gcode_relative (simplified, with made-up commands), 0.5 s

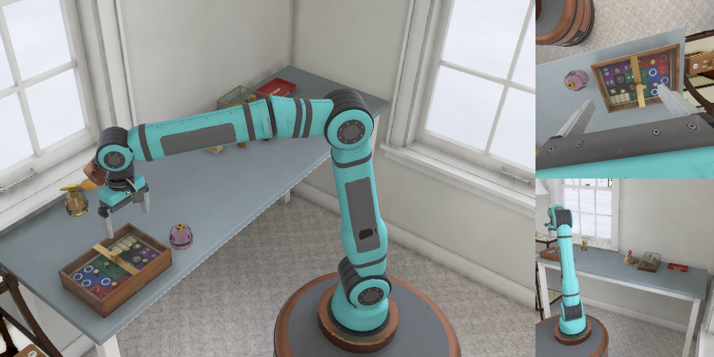R 275 636 959, 0 0 -100, -42 91 0, 110. Base. Camera -862 846 1956, 70 -38 -61, -46 -89 2

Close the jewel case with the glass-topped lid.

G91 G1 X-0.1 Y-0.2 Z-0.1
